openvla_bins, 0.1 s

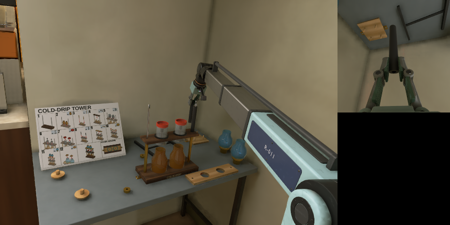R 134 -58 1372, -22 68 70, -95 2 -31, 18. Camera 1433, 9 -95 -32

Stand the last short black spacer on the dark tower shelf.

121 119 113 129 126 127 3
